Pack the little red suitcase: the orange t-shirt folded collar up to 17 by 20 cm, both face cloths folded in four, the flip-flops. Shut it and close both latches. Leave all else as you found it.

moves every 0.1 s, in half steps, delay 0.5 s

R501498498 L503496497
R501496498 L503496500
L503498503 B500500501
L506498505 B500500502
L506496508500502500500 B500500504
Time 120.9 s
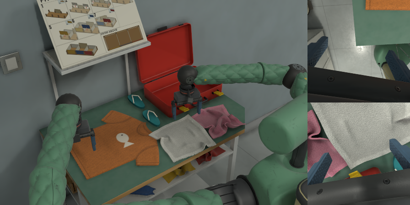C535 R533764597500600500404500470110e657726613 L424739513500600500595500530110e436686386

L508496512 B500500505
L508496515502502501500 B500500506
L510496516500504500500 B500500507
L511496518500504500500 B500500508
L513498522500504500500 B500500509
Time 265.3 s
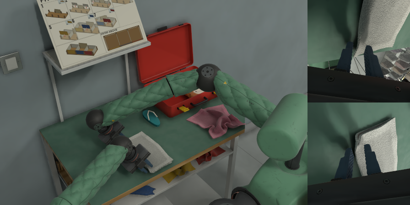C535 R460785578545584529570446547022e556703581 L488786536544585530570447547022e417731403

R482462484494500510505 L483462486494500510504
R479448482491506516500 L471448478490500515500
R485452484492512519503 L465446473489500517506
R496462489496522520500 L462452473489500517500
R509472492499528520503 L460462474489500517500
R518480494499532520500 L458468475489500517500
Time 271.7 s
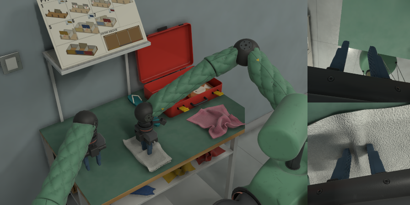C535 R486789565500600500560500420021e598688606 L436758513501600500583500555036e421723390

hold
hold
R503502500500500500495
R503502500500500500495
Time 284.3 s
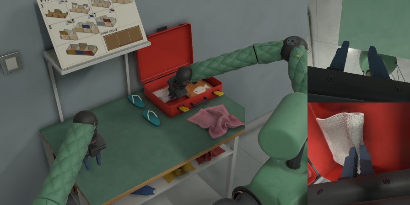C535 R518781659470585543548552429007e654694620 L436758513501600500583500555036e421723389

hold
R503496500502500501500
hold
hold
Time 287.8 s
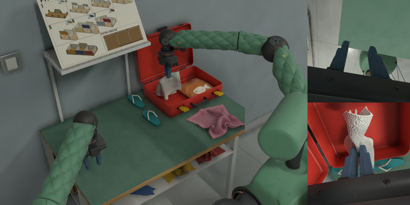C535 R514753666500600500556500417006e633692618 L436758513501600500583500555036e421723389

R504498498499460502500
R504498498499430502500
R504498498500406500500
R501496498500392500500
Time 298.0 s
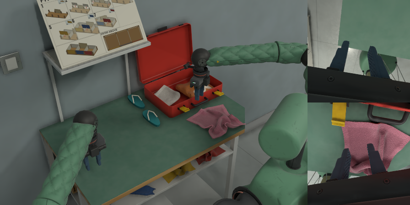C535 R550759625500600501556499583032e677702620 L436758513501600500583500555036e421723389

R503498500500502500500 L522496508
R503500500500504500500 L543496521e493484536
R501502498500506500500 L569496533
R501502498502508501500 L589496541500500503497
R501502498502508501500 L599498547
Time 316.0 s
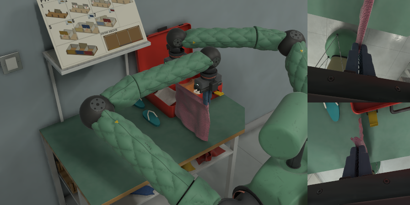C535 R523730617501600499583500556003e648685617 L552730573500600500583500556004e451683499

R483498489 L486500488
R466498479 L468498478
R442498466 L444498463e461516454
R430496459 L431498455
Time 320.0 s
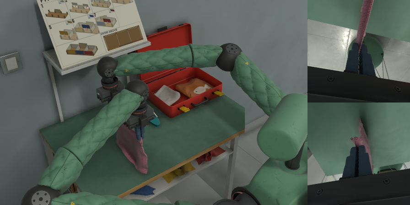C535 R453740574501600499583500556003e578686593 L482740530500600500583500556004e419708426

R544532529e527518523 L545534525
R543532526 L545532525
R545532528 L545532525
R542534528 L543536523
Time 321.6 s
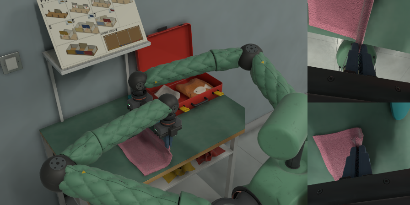C535 R481768593501600499583500556003e605698612 L510768549500600500583500556004e422712460

R498500499 L497500495
R490500494 L489500488
R479502488 L477504481
R473506482 L473506477
R471508481 L471508475
R473510482 L473510477e490514463
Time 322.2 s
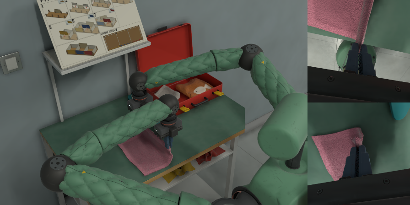C535 R481768593501600499583500556003e605698613 L510768549500600500583500556004e422712460

R475514484 L471514478
R475518484 L474518478
R475520484 L474524478
R474526481 L476528479
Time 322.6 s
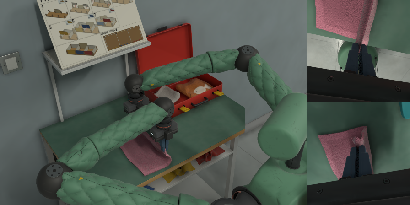C535 R475770589501600499583500556003e599699610 L504770545500600500583500556004e420715452

R476530485 L477530481
R478532486 L481532482
R481532489 L483532483
R485534490 L485534484
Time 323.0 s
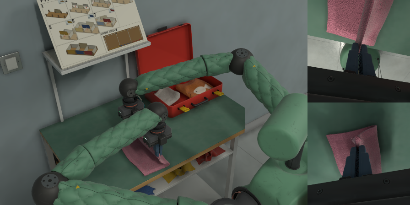C535 R469773585501600499583500556003e592701608 L498773541500600500583500556004e418717444

R489536491 L489538488e494520482
R492538494 L493540489
R496530499 L500532494
R502524501 L503524497
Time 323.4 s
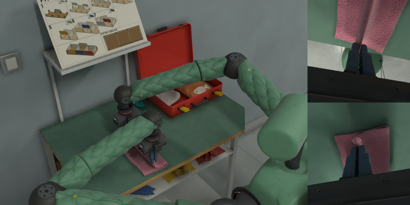C535 R464779582501600499583500556003e588704606 L493779538500600500583500556004e417721439

L504514498
hold
hold
R503506503
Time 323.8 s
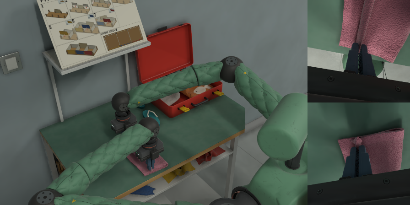C535 R461787580501600499583500556003e584709605 L490787536500600500583500556004e416725435

R503506503502500501510 L504504495500500500510
R500506500 L500502494500500500509
R497504497501500498517 L496502492498500499516
R494506495 L495502493
R495502493500500500507 L495502493500500500511
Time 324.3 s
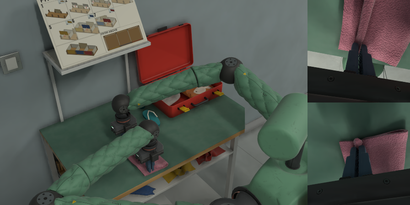C535 R461788580501600499583500556003e583710605 L490789536500600500583500556004e416725435

R497502495 L495502493
R498502496502500501506 L497502495499500502507
R498502496 L498502496
R500502497 L498502496
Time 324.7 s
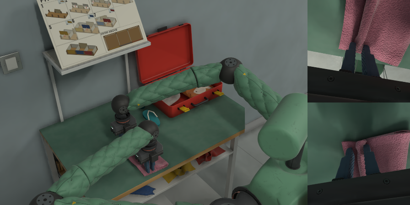C535 R460789580501600500583500556020e583710605 L489789535500600500583500556016e416726433

hold
hold
R504502498499500502500
hold
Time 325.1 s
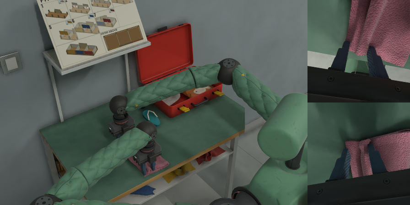C535 R459789579501600500583499556034e581710604 L488789534500600500583500556034e416726432

R503500500 L503498500
R501482498e490500494 L501482498
R501462496e489488491 L500462497
R501446496500494500500 L498444496
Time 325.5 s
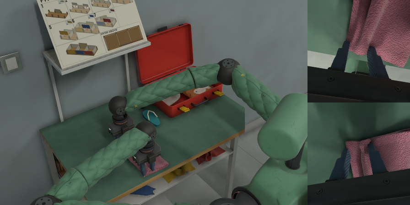C535 R458789579501600501583499556034e580710603 L487789534500600500583500556034e416726431

R503442497500488500504 L495438493
R505450497500478500500 L488444490
R510462495500468500503 L478458486
R514470493500464500500 L467464483e501492464
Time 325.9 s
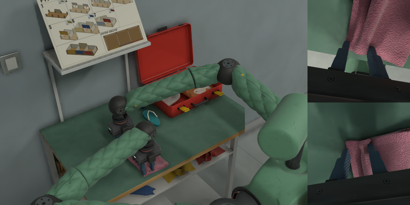C535 R458788579501600500583500556034e580709603 L487788534500600500583500556034e416726431

R516472493499464502500 L461468480
R521474491500462500500 L457470477
R523478488500462500505 L455474475
R523482485500464500500 L453478476
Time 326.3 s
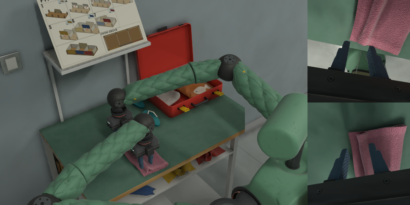C535 R458777578501600500576499565041e582703602 L485776532500600500583500556034e416721426

R524486487500464500503 L451480474
R524488487500464500500 L451480477
R524490487500464500500 L453480478500500500503
R523492485500464500500 L457482479
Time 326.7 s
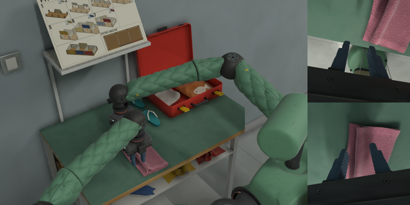C535 R461772576501600500556499583046e585702604 L476770528500600500583500556034e417721416

R522496487500464500505 L459482481e505502470
R522498487500464500500 L460482482
R522498487498464499503 L460482485
R523498485498464499500 L463486485
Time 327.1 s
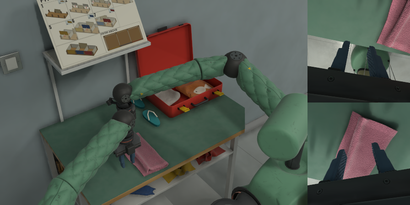C535 R465769574500600500536499593049e588702606 L467767523500600500583500556034e417722408

R523500485500464500503 L462486486
R524500484500464500500 L462486486
R524500484500464500500 L462484486
R524502484500464500500e502512504 L463486487
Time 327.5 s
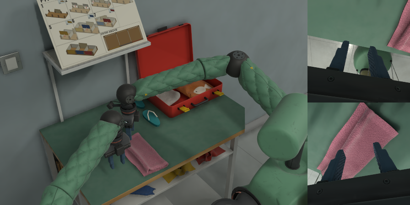C535 R470769571500600501507499600057e591703608 L456763519500600500583500556037e419723399

R524506484500464500505e502512504 L464488490
R524508481500464500500 L464490490
R523508483499466502500 L465490492
R520508486499470502500 L470492493
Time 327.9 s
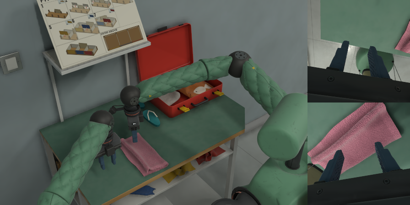C535 R474769568501600501484500599060e593704609 L449761516500600500583500556037e419724395

R516506490500478500500 L480494493
R511502493 L491496495
R505498497500496500500
L503496500
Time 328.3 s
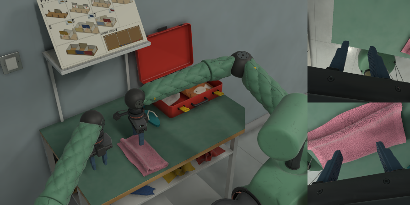C535 R479771564500600501456499590065e596706611 L439759514500600500583500556037e420725391

hold
hold
hold
L504496501
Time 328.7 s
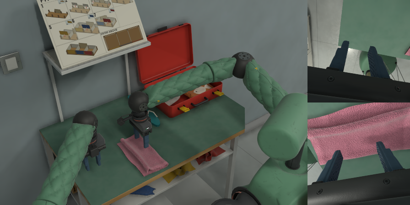C535 R481773562500600501445499583065e597707612 L435758513500600500583500556037e420725390

R504496501 L507494501
hold
hold
hold
R500508500500502500500
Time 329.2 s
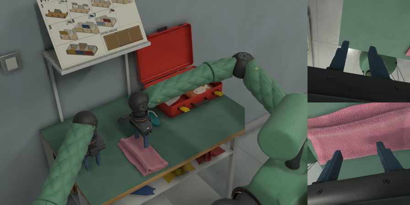C535 R481773562500600501444500583065e597707612 L435758513500600500583500556037e420725390

R497522503
R495538506500502500500
R494546508500504500500
R496550505500504500500
R499548502500504500500
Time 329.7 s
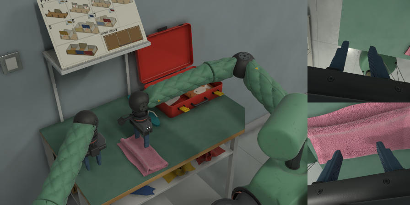C535 R481773563500600501444500583065e597708612 L436758513500600500583500556037e420725390

R502544501
R503528500
R503512500
R503504500502500501497
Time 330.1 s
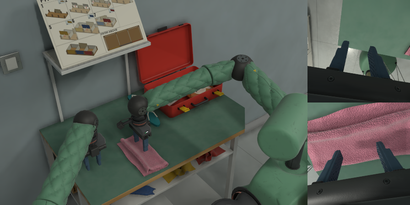C535 R480781564500600500446500584065e596713612 L436758513500600500583500556037e420725390

hold
R503504500500500500490
hold
R503502500500500500509
